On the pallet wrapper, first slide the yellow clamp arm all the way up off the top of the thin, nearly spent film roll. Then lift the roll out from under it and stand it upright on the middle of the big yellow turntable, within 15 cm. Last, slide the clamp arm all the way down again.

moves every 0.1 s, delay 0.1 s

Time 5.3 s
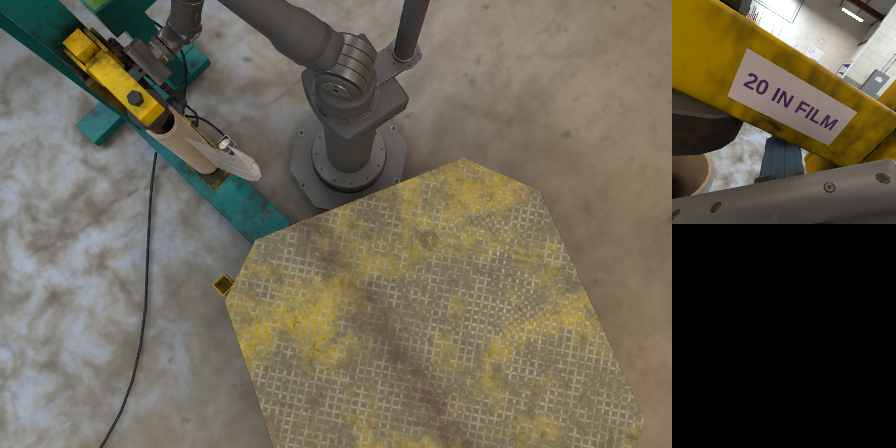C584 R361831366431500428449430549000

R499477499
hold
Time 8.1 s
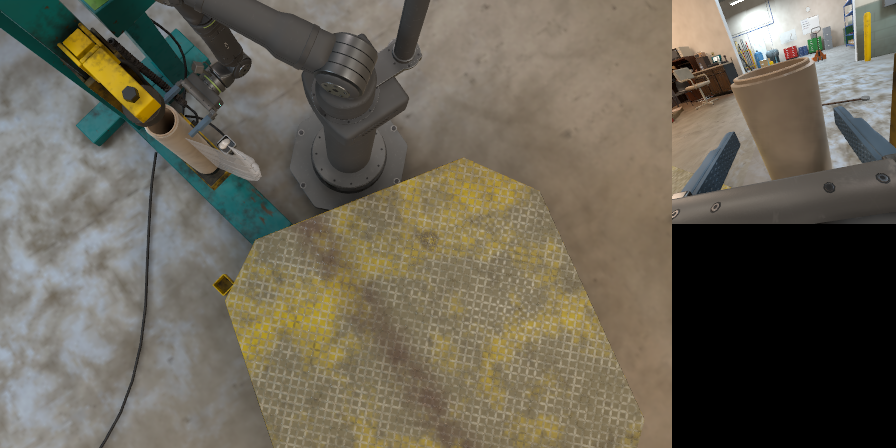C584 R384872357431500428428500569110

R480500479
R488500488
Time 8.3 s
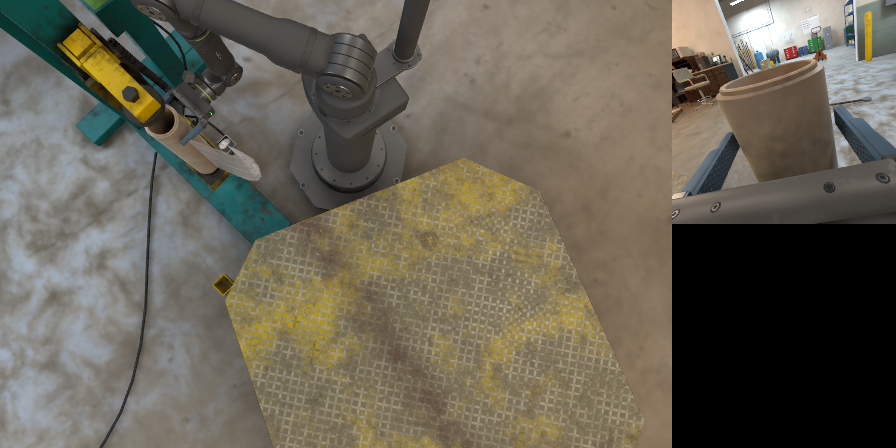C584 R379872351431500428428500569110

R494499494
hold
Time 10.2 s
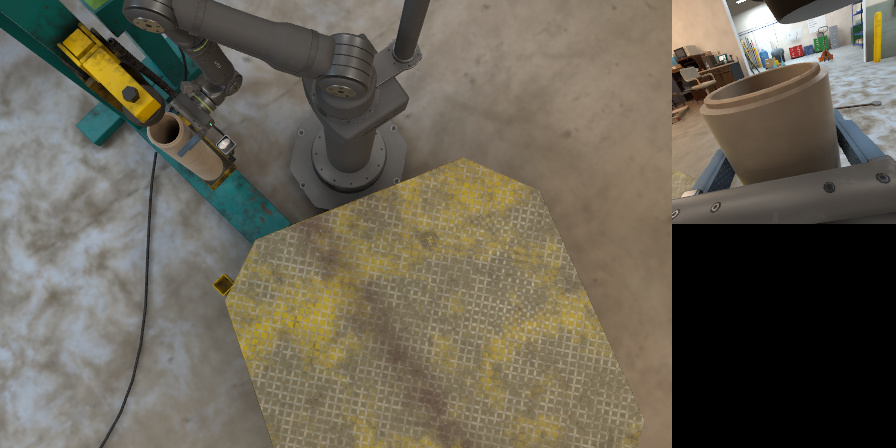C584 R385858338434500424424500566094

R519499477500493500500
R510499488500496500500
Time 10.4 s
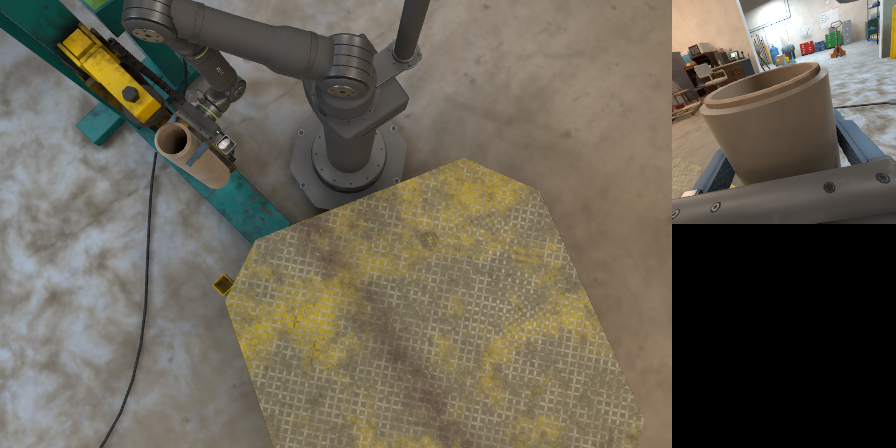C584 R390858332439500420420500561094

R504499495
hold
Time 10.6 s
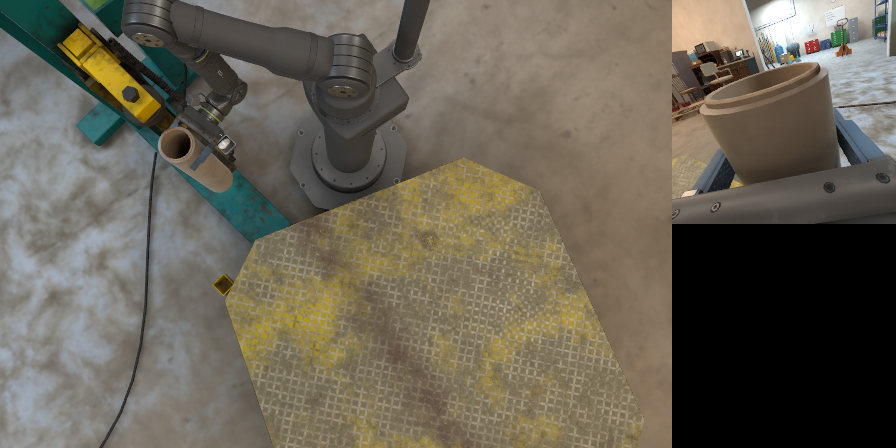C584 R392858329441500419419501559094

hold
R508499493500497500500
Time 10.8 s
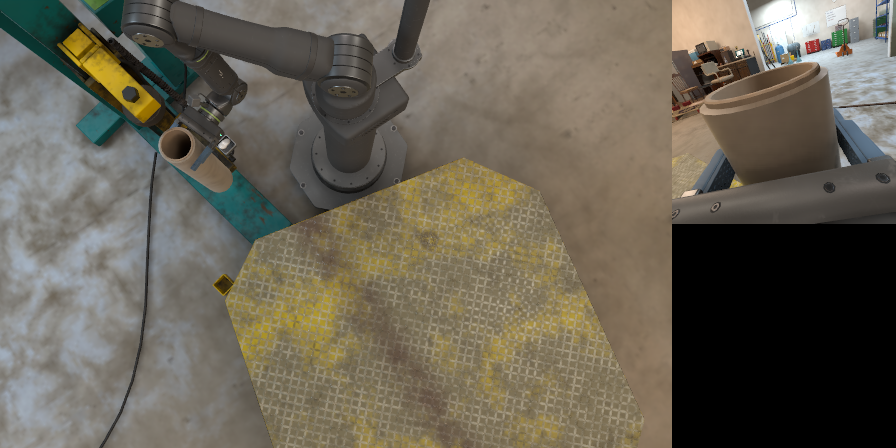C584 R392858329441500419419500559094

R519499484500493500500
R531500474499489500500
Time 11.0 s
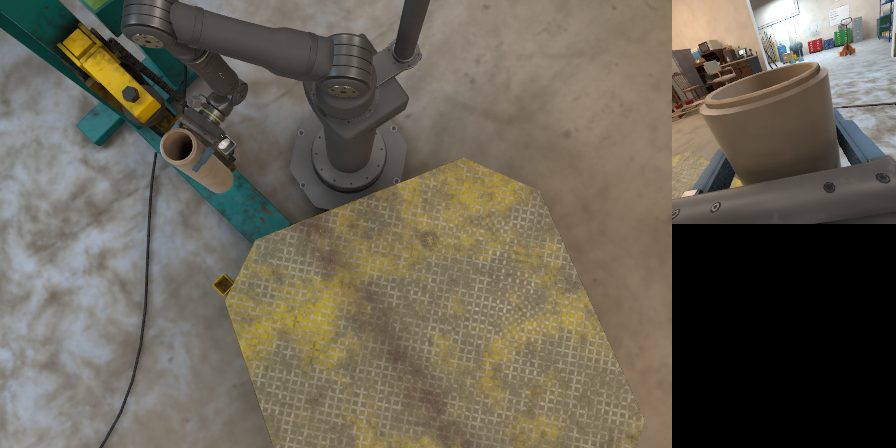C584 R394858327444500417417500556094

R540500467500486500500
R545500462500484500500
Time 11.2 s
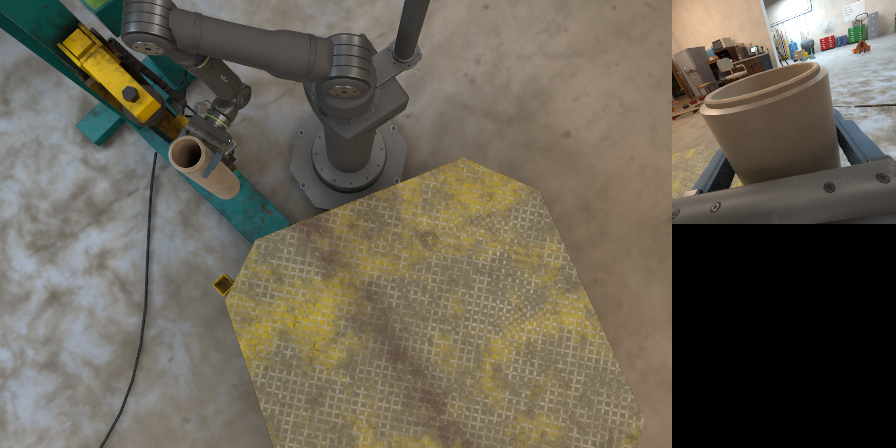C584 R401859322451500413413500549094

R548500460500482500500
R549500460500482500500
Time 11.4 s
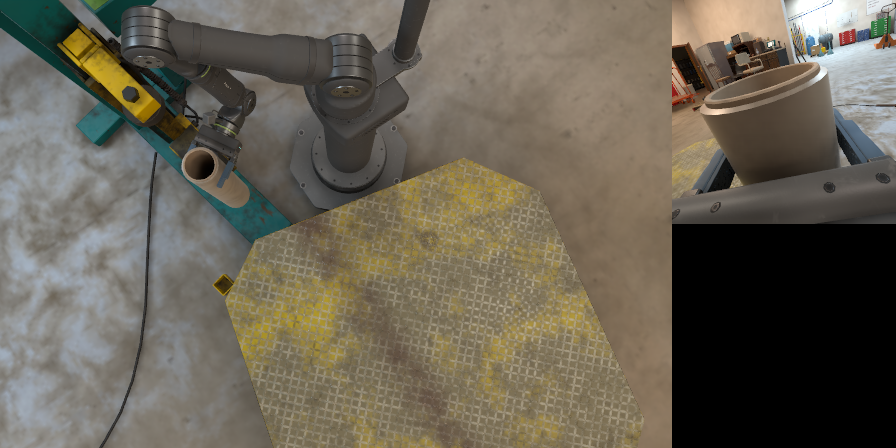C584 R411859313461500408408500539094

R549500461500483500500
R550500460500482500500
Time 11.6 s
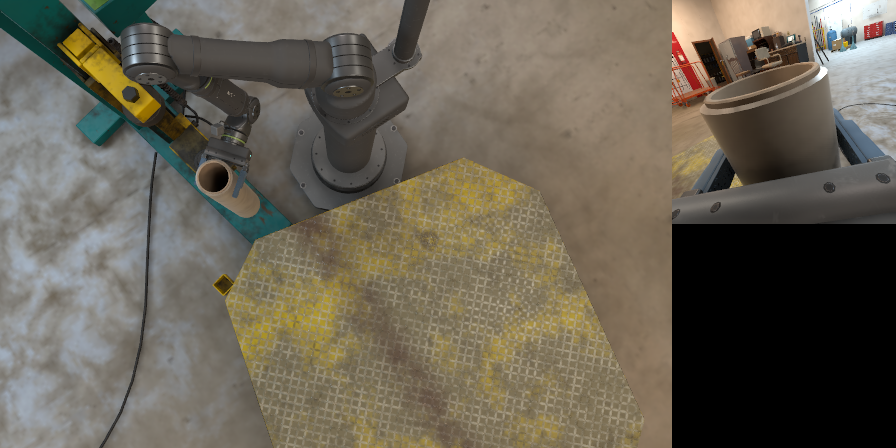C584 R421859305473500404404500527094

R549500461500482500500
R548500462500483500500
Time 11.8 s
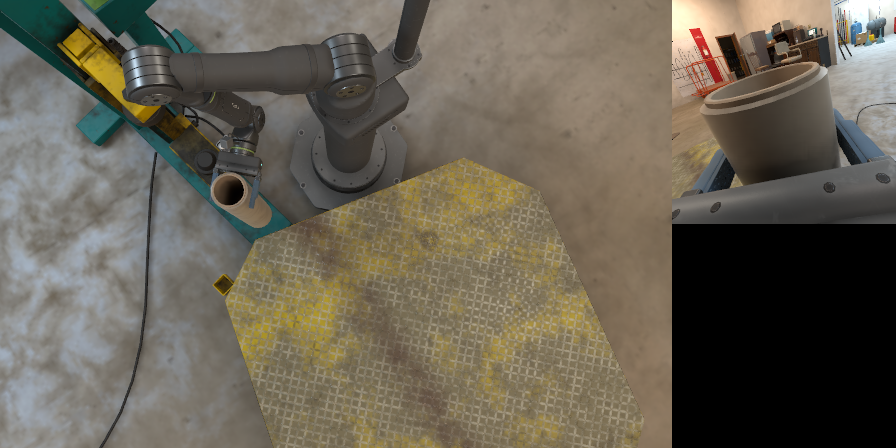C584 R431859297486499401401500514094

R548500462500483500500
R549500462501482500500
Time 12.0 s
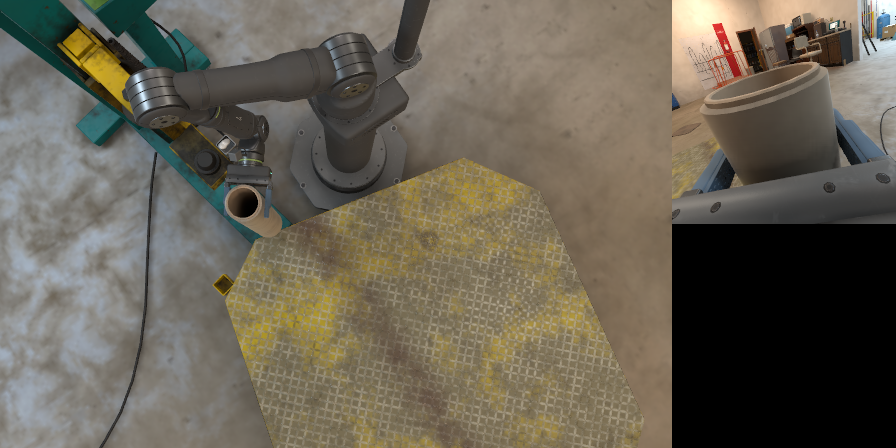C584 R441859289498499400400501502094

R549500462501482501500
R548501463500485501500
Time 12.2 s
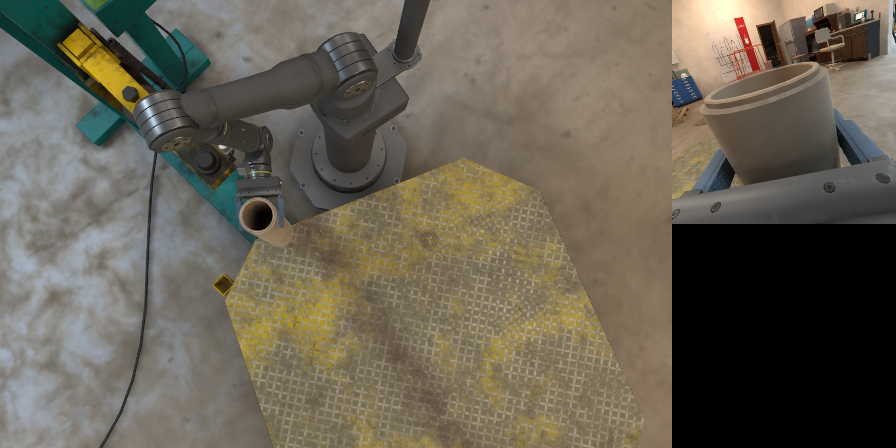C584 R452860281511500401401501489094

R547501463500488500500
R547500463500489500500
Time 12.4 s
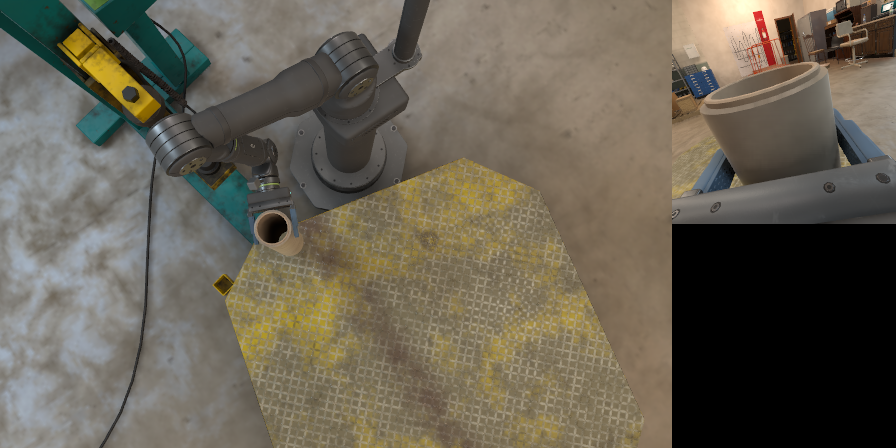C584 R462860273521500402402500479094

R547500463500489500500
R546500463500489501500
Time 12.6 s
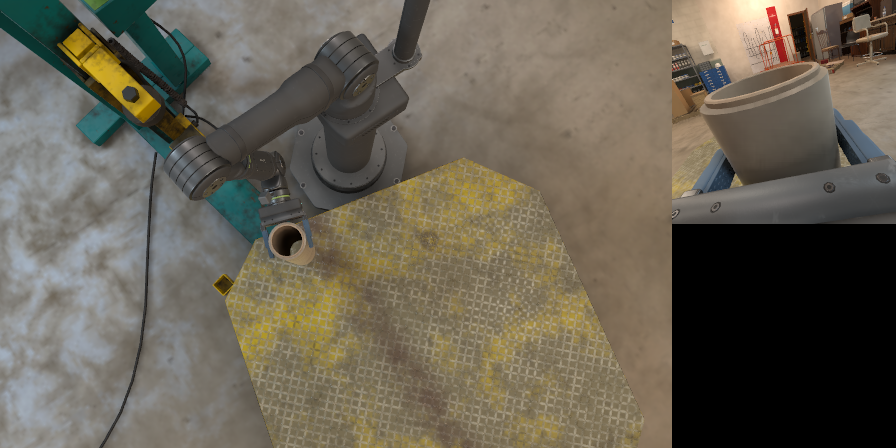C584 R471860266529500404404500471094

R547500462500489500500
R546500463500489500500
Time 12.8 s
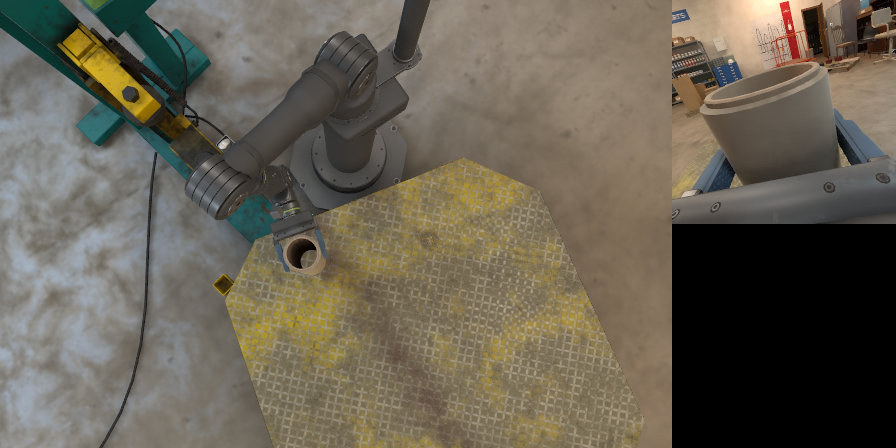C584 R481860258536500407407500464094

R547500462500489500500
R545499463500489501500
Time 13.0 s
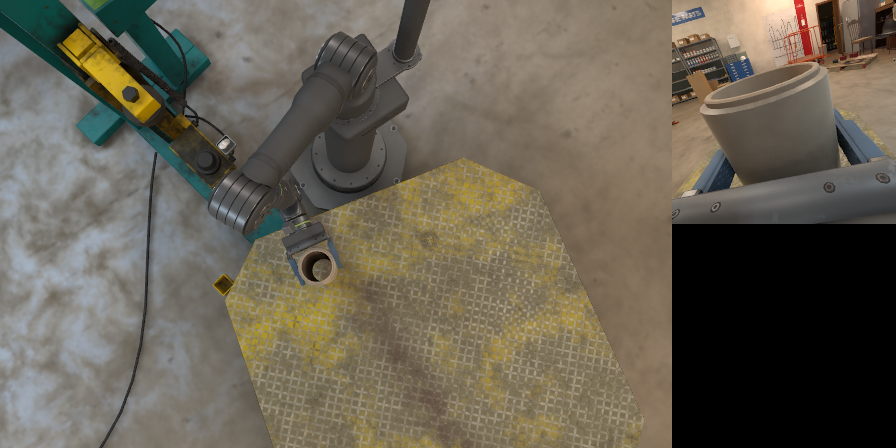C584 R491861250544499410410501456094

R546500462500489501500
R545500463500489501500
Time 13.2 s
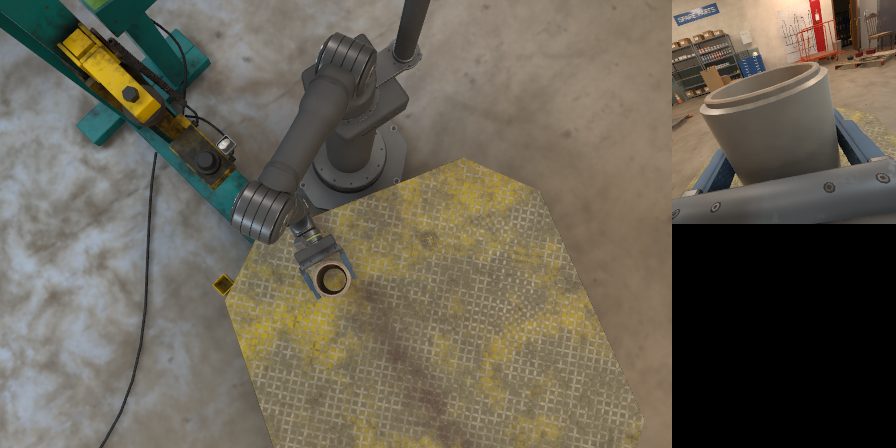C584 R501861243551500414414501449094

R547500463500489501500
R544499464500490501500
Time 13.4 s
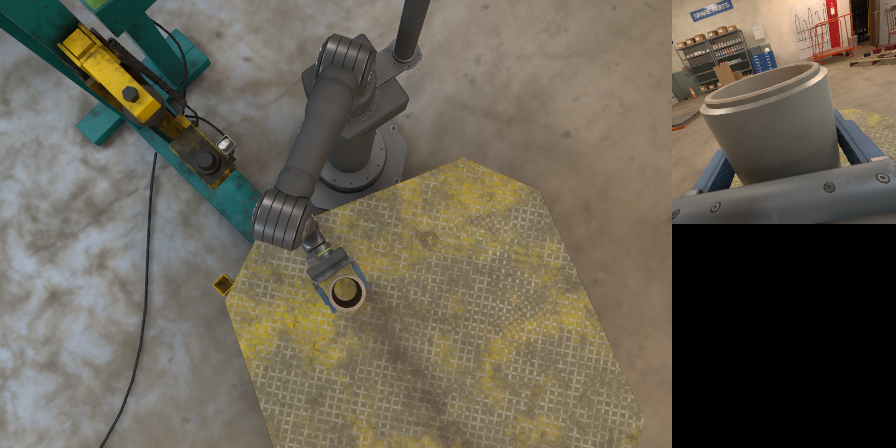C584 R511861235558500418418501442094

R545500462499490501500
R545500462499489500500
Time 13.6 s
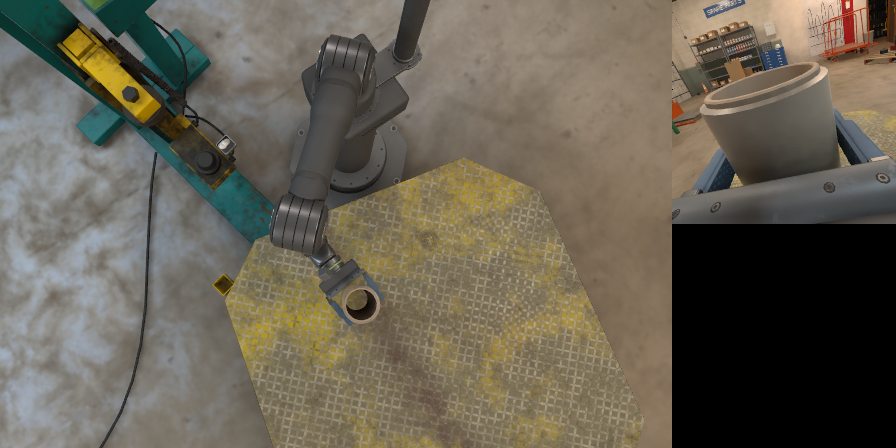C584 R520861227564500423423501436094

R544500463500489500500
R545499463500489501500
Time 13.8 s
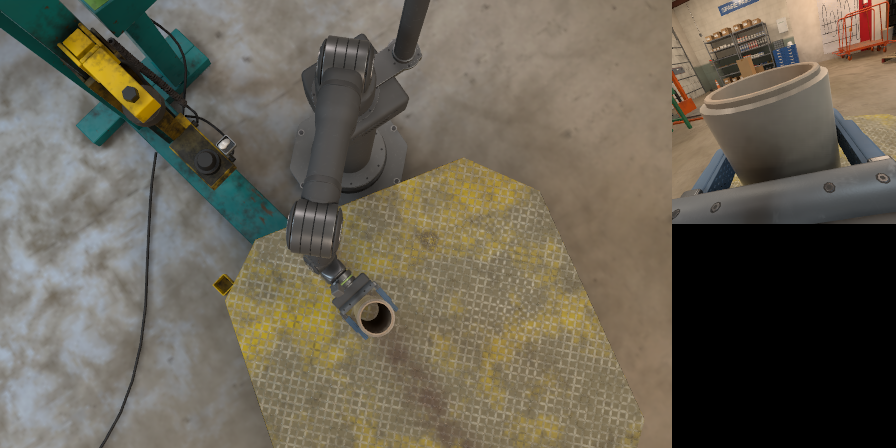C584 R530862220570499429429501430094

R545499462499490501500
R544499463499490501500
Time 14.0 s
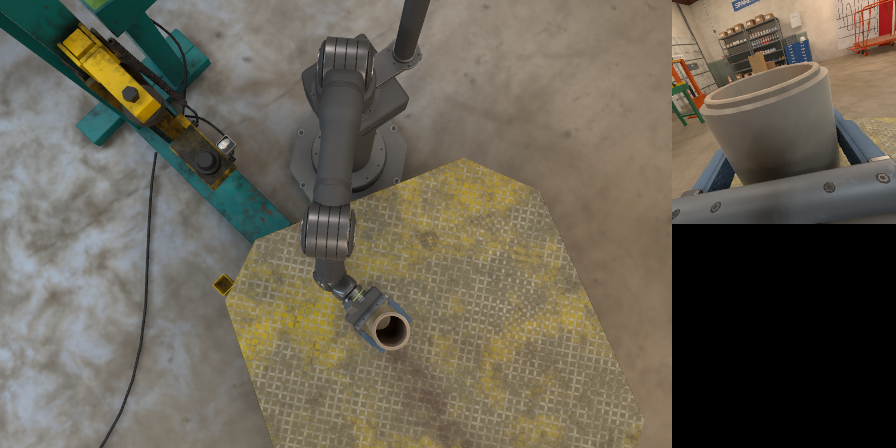C584 R540862212576500435435500424094

R544500463500490500500
R543499463500490500500
